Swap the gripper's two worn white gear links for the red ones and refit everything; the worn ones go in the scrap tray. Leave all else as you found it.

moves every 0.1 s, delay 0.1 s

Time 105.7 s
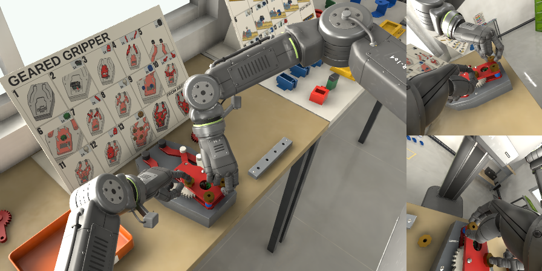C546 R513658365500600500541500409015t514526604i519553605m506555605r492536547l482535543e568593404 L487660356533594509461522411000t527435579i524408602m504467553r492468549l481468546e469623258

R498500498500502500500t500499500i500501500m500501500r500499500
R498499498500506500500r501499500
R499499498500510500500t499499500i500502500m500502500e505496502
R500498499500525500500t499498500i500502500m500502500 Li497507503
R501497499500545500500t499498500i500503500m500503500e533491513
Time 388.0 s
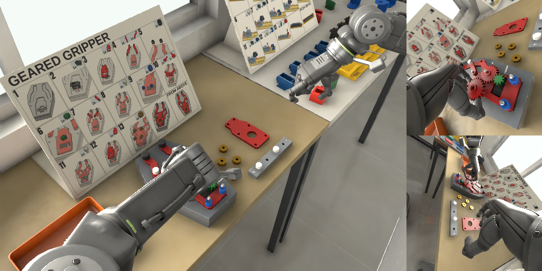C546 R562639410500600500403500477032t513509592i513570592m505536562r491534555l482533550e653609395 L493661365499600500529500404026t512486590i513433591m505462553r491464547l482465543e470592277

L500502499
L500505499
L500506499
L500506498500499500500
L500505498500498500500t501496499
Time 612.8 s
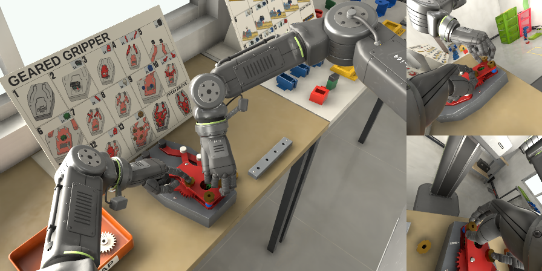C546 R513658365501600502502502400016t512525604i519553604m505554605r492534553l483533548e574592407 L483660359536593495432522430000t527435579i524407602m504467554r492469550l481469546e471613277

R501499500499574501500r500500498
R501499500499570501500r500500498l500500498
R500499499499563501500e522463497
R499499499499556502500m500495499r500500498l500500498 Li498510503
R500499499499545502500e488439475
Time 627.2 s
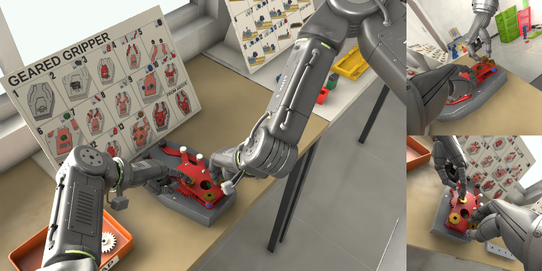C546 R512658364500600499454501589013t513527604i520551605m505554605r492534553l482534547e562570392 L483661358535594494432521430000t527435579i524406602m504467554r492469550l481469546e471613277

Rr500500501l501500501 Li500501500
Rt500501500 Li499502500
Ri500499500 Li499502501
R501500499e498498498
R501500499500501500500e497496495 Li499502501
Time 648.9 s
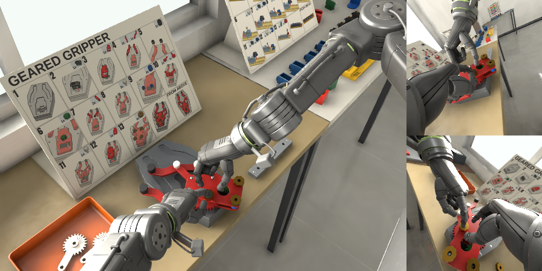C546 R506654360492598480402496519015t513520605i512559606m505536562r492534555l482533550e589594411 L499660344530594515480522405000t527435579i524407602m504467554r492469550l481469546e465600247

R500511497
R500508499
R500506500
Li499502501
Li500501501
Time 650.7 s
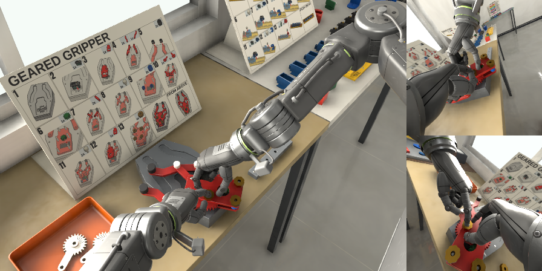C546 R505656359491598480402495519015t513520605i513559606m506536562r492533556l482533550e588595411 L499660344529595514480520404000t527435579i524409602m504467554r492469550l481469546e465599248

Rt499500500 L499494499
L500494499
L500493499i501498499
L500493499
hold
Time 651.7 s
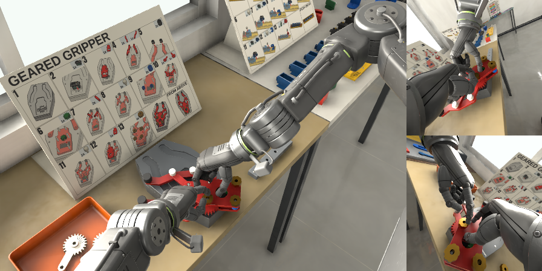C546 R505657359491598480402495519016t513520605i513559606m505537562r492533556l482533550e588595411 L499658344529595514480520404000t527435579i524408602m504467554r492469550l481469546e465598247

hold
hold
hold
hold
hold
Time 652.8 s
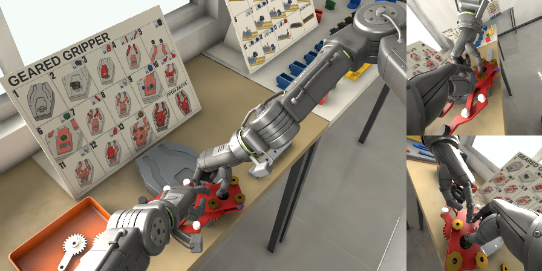C546 R505657359491598480402495519015t513519605i513559606m505537562r492533556l482533550e588596411 L499658344529595514479520404000t527435579i524408602m504467554r492469550l481469546e465598247

hold
hold
hold
hold
hold
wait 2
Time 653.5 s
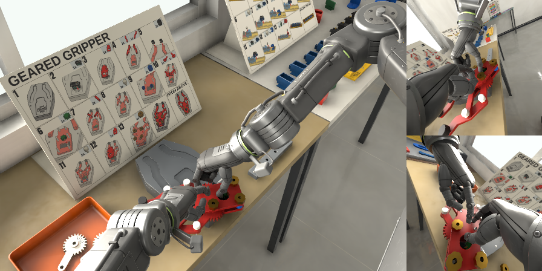C546 R505657359491598480402495519015t512519605i513559606m505537562r492533556l482533550e588596411 L499658344529595514479520404000t527435579i524408602m504467554r492469550l481469546e465598247

hold
hold
hold
hold
hold
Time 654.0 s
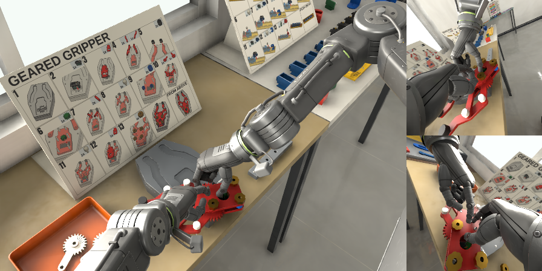C546 R505657359491598480402495519015t512519605i513559606m505537562r492533556l482533550e588596411 L499658344529595514479520404000t527435579i524408602m504467554r492469550l481469546e465598247

hold
hold
hold
hold
hold
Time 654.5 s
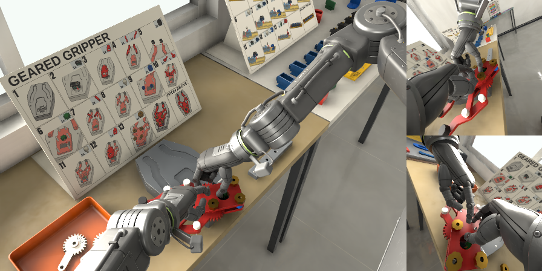C546 R505657359491598480402495519015t512519605i513559606m505537562r492533556l482533550e588596411 L499658344529595514479520404000t527435579i524408602m504467554r492469550l481469546e465598247

hold
hold
hold
hold
hold
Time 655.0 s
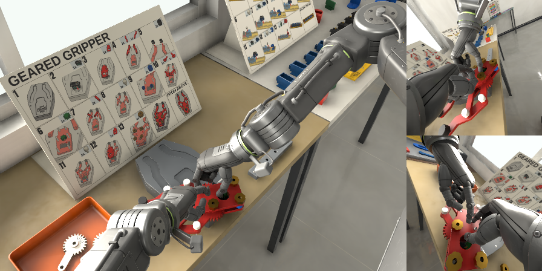C546 R505657359491598480402495519015t512519605i513559606m505537562r492533556l482533550e588596411 L499658344529595514479520404000t527435579i524408602m504467554r492469550l481469546e465598247

hold
hold
hold
hold
hold
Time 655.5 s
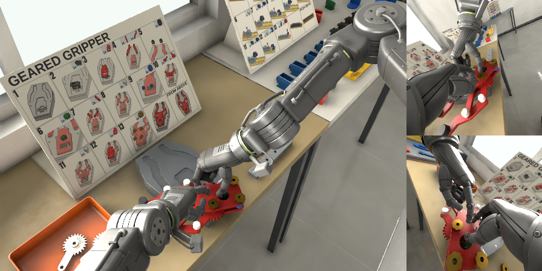C546 R505657359491598480402495519015t512519605i513559606m505537562r492533556l482533550e588596411 L499658344529595514479520404000t527435579i524408602m504467554r492469550l481469546e465598247

hold
hold
hold
hold
hold
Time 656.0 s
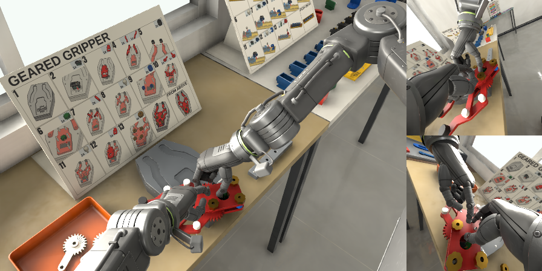C546 R505657359491598480402495519015t512519605i513559606m505537562r492533556l482533550e588596411 L499658344529595514479520404000t527435579i524408602m504467554r492469550l481469546e465598247

hold
hold
hold
hold
hold
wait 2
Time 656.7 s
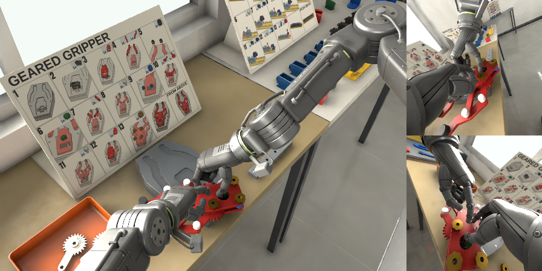C546 R505657359491598480402495519015t512519605i513559606m505537562r492533556l482533550e588596411 L499658344529595514479520404000t527435579i524408602m504467554r492469550l481469546e465598247

hold
hold
hold
hold
hold
hold
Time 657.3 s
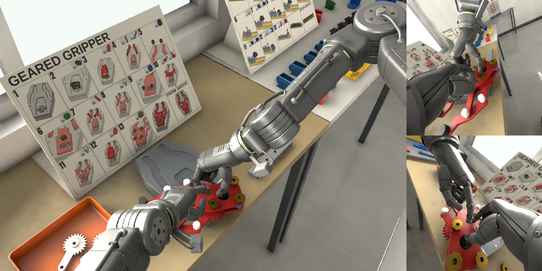C546 R505657359491598480402495519015t512519605i513559606m505537562r492533556l482533550e588596411 L499658344529595514479520404000t527435579i524408602m504467554r492469550l481469546e465598247

hold
hold
hold
hold
hold
hold
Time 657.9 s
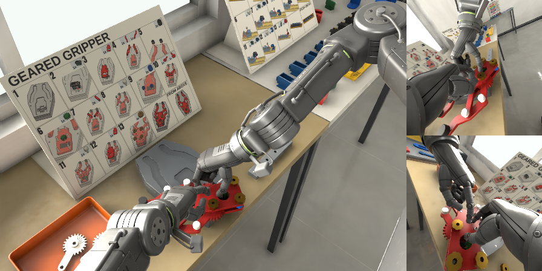C546 R505657359491598480402495519015t512519605i513559606m505537562r492533556l482533550e588596411 L499658344529595514479520404000t527435579i524408602m504467554r492469550l481469546e465598247

hold
hold
hold
hold
hold
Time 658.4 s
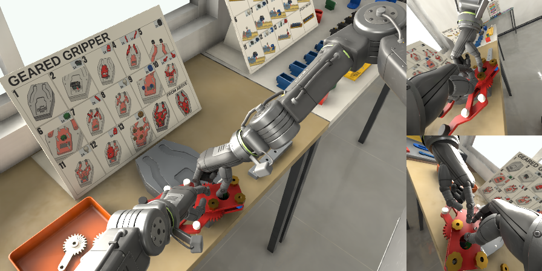C546 R505657359491598480402495519015t512519605i513559606m505537562r492533556l482533550e588596411 L499658344529595514479520404000t527435579i524408602m504467554r492469550l481469546e465598247

hold
hold
hold
hold
hold
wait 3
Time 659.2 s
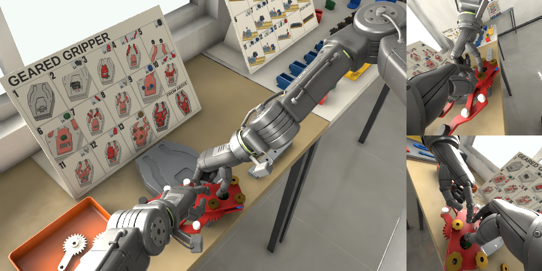C546 R505657359491598480402495519015t512519605i513559606m505537562r492533556l482533550e588596411 L499658344529595514479520404000t527435579i524408602m504467554r492469550l481469546e465598247

hold
hold
hold
hold
hold
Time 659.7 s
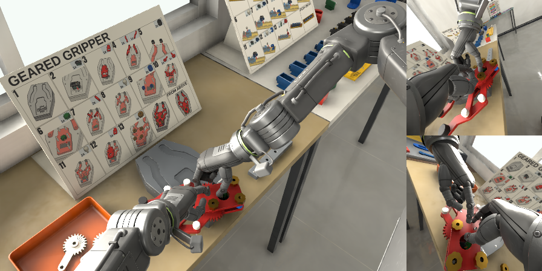C546 R505657359491598480402495519015t512519605i513559606m505537562r492533556l482533550e588596411 L499658344529595514479520404000t527435579i524408602m504467554r492469550l481469546e465598247

hold
hold
hold
hold
hold
hold
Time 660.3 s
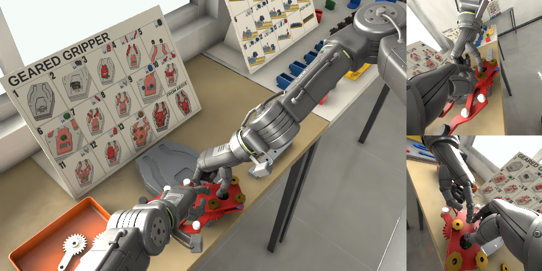C546 R505657359491598480402495519015t512519605i513559606m505537562r492533556l482533550e588596411 L499658344529595514479520404000t527435579i524408602m504467554r492469550l481469546e465598247

hold
hold
hold
hold
hold
hold
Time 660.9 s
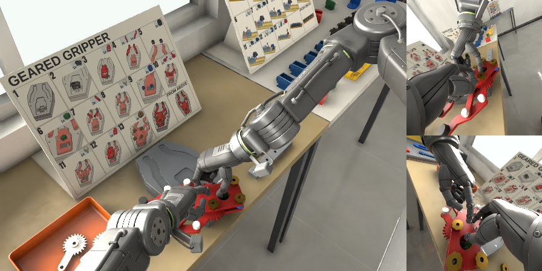C546 R505657359491598480402495519015t512519605i513559606m505537562r492533556l482533550e588596411 L499658344529595514479520404000t527435579i524408602m504467554r492469550l481469546e465598247

hold
hold
hold
hold
hold
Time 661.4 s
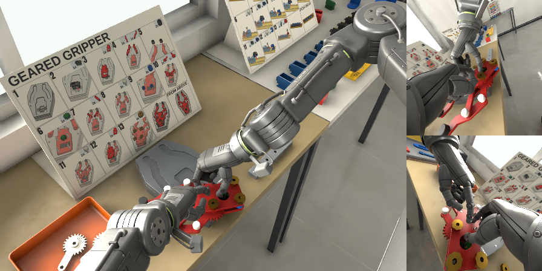C546 R505657359491598480402495519015t512519605i513559606m505537562r492533556l482533550e588596411 L499658344529595514479520404000t527435579i524408602m504467554r492469550l481469546e465598247

hold
hold
hold
hold
hold
hold
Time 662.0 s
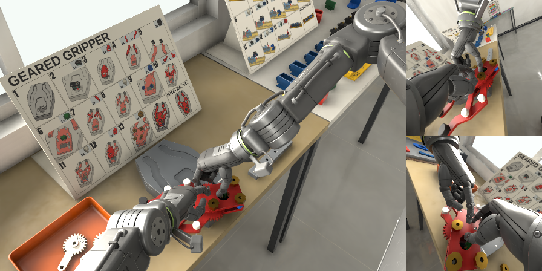C546 R505657359491598480402495519015t512519605i513559606m505537562r492533556l482533550e588596411 L499658344529595514479520404000t527435579i524408602m504467554r492469550l481469546e465598247

hold
hold
hold
hold
hold
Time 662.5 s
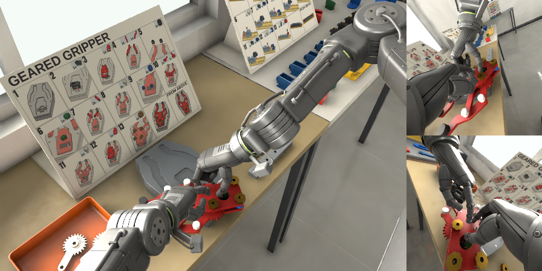C546 R505657359491598480402495519015t512519605i513559606m505537562r492533556l482533550e588596411 L499658344529595514479520404000t527435579i524408602m504467554r492469550l481469546e465598247

hold
hold
hold
hold
hold
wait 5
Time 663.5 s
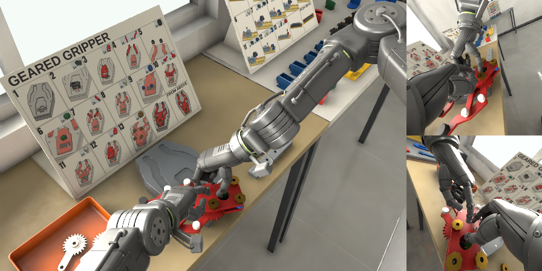C546 R505657359491598480402495519015t512519605i513559606m505537562r492533556l482533550e588596411 L499658344529595514479520404000t527435579i524408602m504467554r492469550l481469546e465598247

hold
hold
hold
hold
hold
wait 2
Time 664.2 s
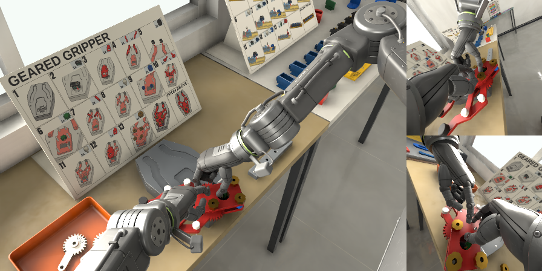C546 R505657359491598480402495519015t512519605i513559606m505537562r492533556l482533550e588596411 L499658344529595514479520404000t527435579i524408602m504467554r492469550l481469546e465598247

hold
hold
hold
hold
hold
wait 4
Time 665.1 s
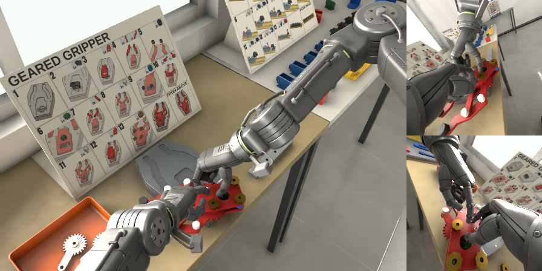C546 R505657359491598480402495519015t512519605i513559606m505537562r492533556l482533550e588596411 L499658344529595514479520404000t527435579i524408602m504467554r492469550l481469546e465598247

hold
hold
hold
hold
hold
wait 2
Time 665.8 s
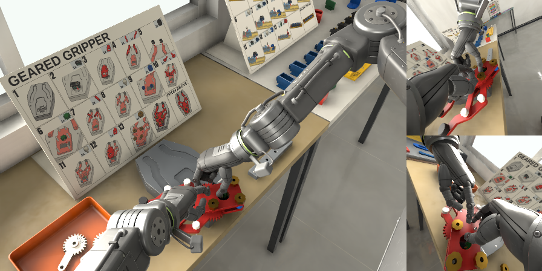C546 R505657359491598480402495519015t512519605i513559606m505537562r492533556l482533550e588596411 L499658344529595514479520404000t527435579i524408602m504467554r492469550l481469546e465598247

hold
hold
hold
hold
hold
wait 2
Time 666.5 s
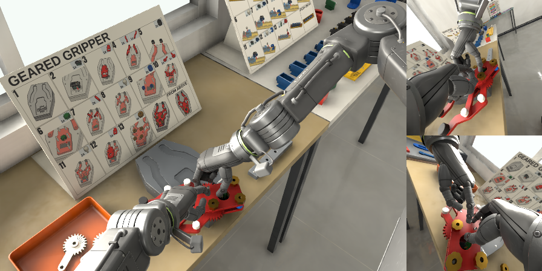C546 R505657359491598480402495519015t512519605i513559606m505537562r492533556l482533550e588596411 L499658344529595514479520404000t527435579i524408602m504467554r492469550l481469546e465598247

hold
hold
hold
hold
hold
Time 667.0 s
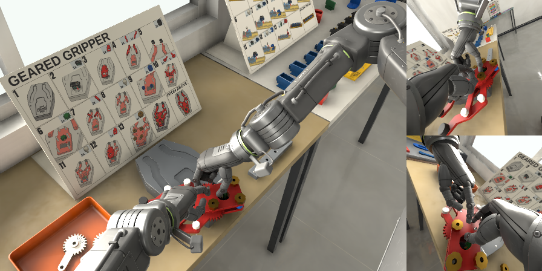C546 R505657359491598480402495519015t512519605i513559606m505537562r492533556l482533550e588596411 L499658344529595514479520404000t527435579i524408602m504467554r492469550l481469546e465598247

hold
hold
hold
hold
hold
hold
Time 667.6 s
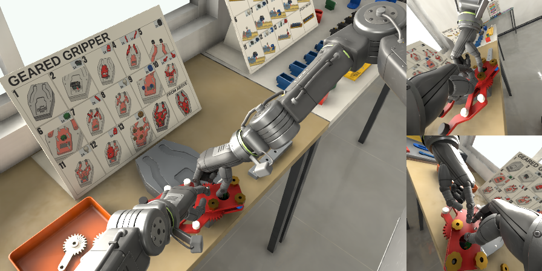C546 R505657359491598480402495519015t512519605i513559606m505537562r492533556l482533550e588596411 L499658344529595514479520404000t527435579i524408602m504467554r492469550l481469546e465598247

hold
hold
hold
hold
hold
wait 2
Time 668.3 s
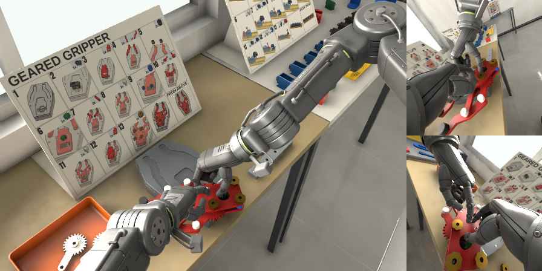C546 R505657359491598480402495519015t512519605i513559606m505537562r492533556l482533550e588596411 L499658344529595514479520404000t527435579i524408602m504467554r492469550l481469546e465598247

hold
hold
hold
hold
hold
hold
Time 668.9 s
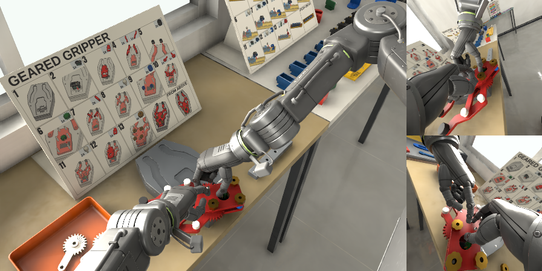C546 R505657359491598480402495519015t512519605i513559606m505537562r492533556l482533550e588596411 L499658344529595514479520404000t527435579i524408602m504467554r492469550l481469546e465598247

hold
hold
R501501500 L499496496
R501500500 L498492493
R500499499 L496488489
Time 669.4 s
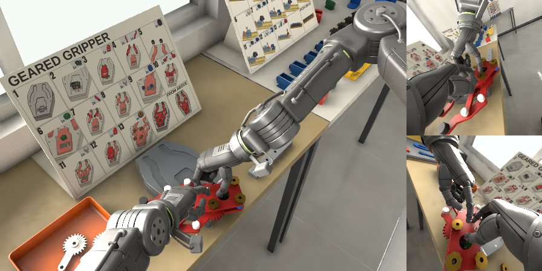C546 R505657359491598480402495519015t512519605i513559606m505537562r492533556l482533550e588596411 L498657343529595514480520404000t527435579i524408602m504467554r492469550l481469546e466598246

R500497499 L496485488
R500496499 L495481489e502492486
R501495499 L494477490
R501493499 L494476492
R501492500 L496478493500500500500
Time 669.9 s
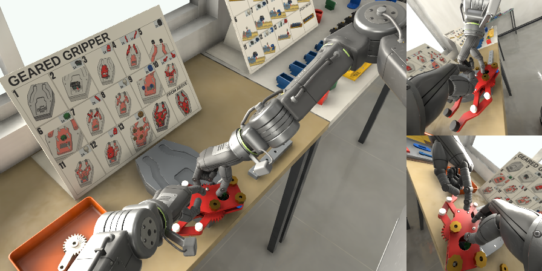C546 R505655359492598480402496519016t512519605i512559606m505536562r492533556l482533550e588595411 L496649339529595514480520404000t527435579i524408602m504467554r492469550l481469546e466595240

L497485495
L499492497
hold
hold
hold
R501491501
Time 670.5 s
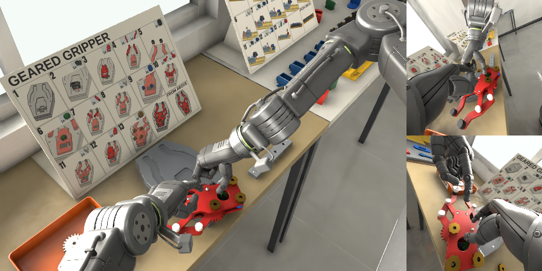C546 R505655359492598480402496519016t512519605i512559606m505536562r492533556l482533550e588594411 L495646338529595514480520404000t527435579i524408602m504467554r492469550l481469546e467594238

R501484505501500501500
R501480518503501504500e514488501
R501482533506502506500
R502488549509503510500
R502495558512504512500 L502500501500499501500
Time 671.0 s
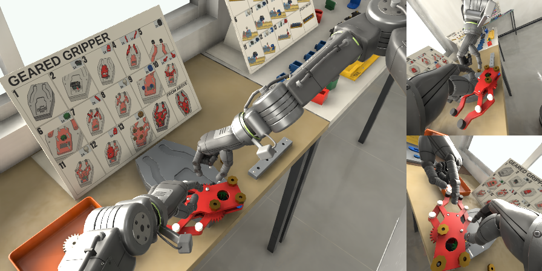C546 R505648370484598487403487520016t512519605i512559606m505536562r492533556l482533550e595591412 L495646338529595514480520404000t527435579i524408602m504467554r492469550l481469546e467593238

R502502562514504514500 L504500505498496503500
R501509562515505515500 L508500512495491506500
R499517558516505516500 L513500521492485510500
R498526553517505516500 L517500527490480514500
R498531542515504515500 L519500532491477517500
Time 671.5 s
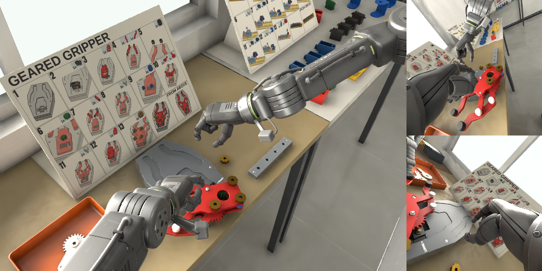C546 R504652393466594506409465521016t512520605i512559606m505536562r492533556l482533550e608600413 L498646343519598510491511401000t527435579i524408602m504467554r492469550l481469546e468581249

R498534530512503512500 L519499533492475518500
R499531516e499525498 L516498531495477516500
R499527507e497517499 L514498525498481513500
R500517501e495510499 L509498515500488509500
Re498504500 L505499507
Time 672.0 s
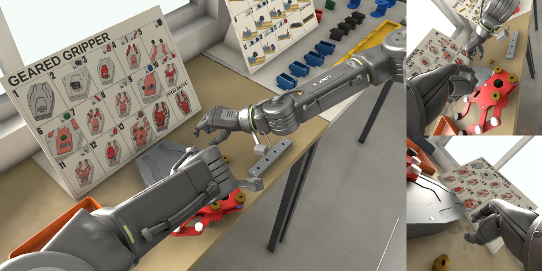C546 R503664402456589516413454519016t512520605i512559606m505536562r492533556l482533550e609609413 L503647355498600503518504402000t527435579i524408602m504467554r492469550l481469546e472575270

R500502498
hold
L501499499500500500500
hold
hold
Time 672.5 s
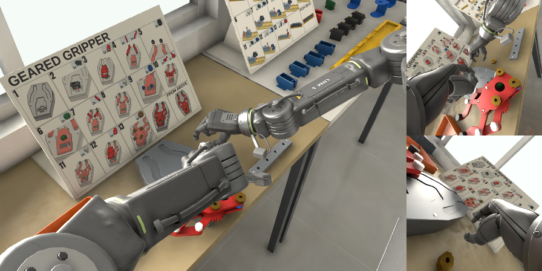C546 R503665401456588516414454519016t512520605i512559606m505536562r492533556l482533550e609610412 L503646355496600504520504402000t527435579i524408602m504467554r492469550l481469546e473575271

hold
Lt500501502
Lt499513513i499501501m500501510r500499500
Lt495540526i497502502m500491534r500499502l500500501
Lt489562523i496503503m500465548r500499503l501499502
Lt487561510m501446538r500499504l501499503
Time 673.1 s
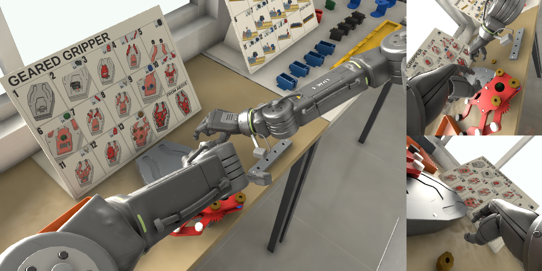C546 R502665401456588516414454519016t512520605i512559606m505536562r492533556l482533550e609610412 L503646355496600504520504402041t520482607i521409604m504448598r492468552l482468547e473574271

Lt490540498m501458516r500499504l501499503
Lm501474502
hold
Lr500499501
hold
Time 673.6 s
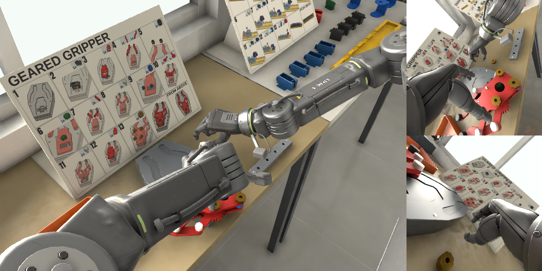C546 R502665401456588516414454519016t512520605i512559606m505536562r492533556l482533550e609610412 L503646355496600504520504402081t513510603i520413605m505411606r492466555l482467550e473574271

L500502499t500494501i500504500m500504499
L500509499i500505500e500504504
L500515499t500495501i500503500m500504500
L500519499i500499499m500504500
L500518498i500497498
L500513498i500497498m500502500
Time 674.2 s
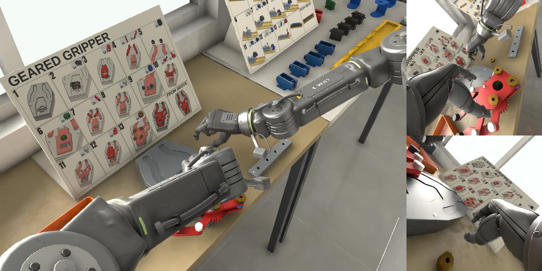C546 R502665401456588516414454519016t512520605i512559606m505536562r492533556l482533550e609610412 L503652355496600503520504402072t513504604i519421607m505417605r492466556l482467550e472578273

L500506498500500500500t500496501i500494499m500501501
Lt500499500i501493498m500500501
L501500499t500501500i501498499m500499500
Lt500501500i500500499
Lt500495501i500501501m500503500r500500499
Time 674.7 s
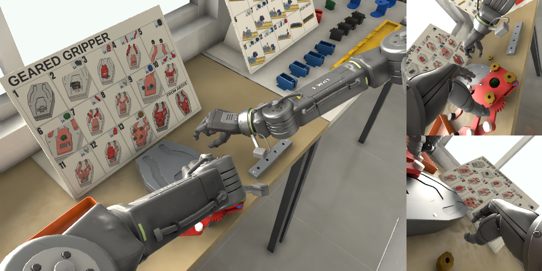C546 R503665401456588516414454519016t512520605i512559606m505536562r492533556l482533550e609610412 L503654355496600503520504402074t513503605i520416606m505418606r492466556l482467550e472579273

L500503499t500490501i500502501m500505500r500500497l500500498
L501508499500500499500
L501511499t500505499i500499500m500498500r500500501l500500501
L501512499i500500499r500500502
L501512498
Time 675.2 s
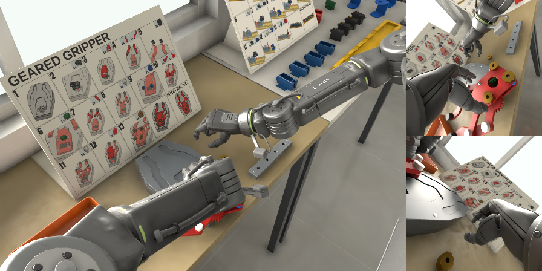C546 R503665401456588516414454519016t512520605i512559606m505536562r492533556l482533550e609610412 L504656355496600503520504402068t513498605i520417606m505420606r492466554l482467549e471581274

L501511498
hold
L500504499
L500501499
hold
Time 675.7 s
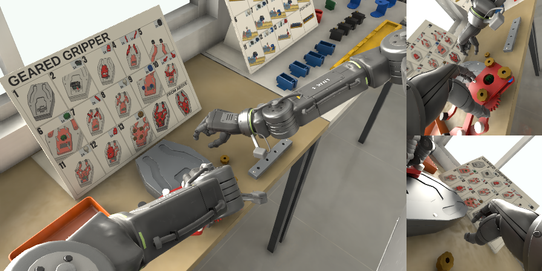C546 R502665401456588516414454519016t512520605i512559606m505536562r492533556l482533550e609610412 L504660355497600503520504402072t513503605i520418605m505418606r492466555l482467550e471584274

hold
Lt500496500i500504500m500504500
Lt500491500i500509500m500509500
Lt500495501i500502501m500502500
Lt500501500i500499500m500500499
Lt500497500i500503500m500504500
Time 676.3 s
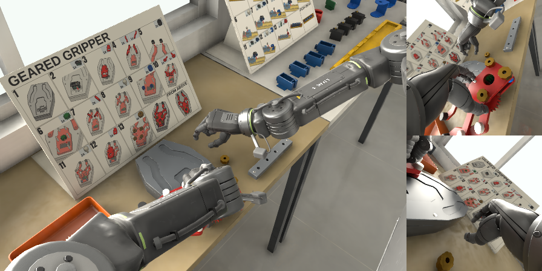C546 R503665401456588516414454519016t512520605i512559606m505536562r492533556l482533550e609610412 L504660355497600503520504402063t513498605i520422606m505423605r492466555l482467550e471584274

Lt500499499i500504499m500505500
Lt500498499
Lt500496500i500504500m500502500
Lt500493500i500503500m500503499
Lt500481499i499509500m500510498r500500498l501500498
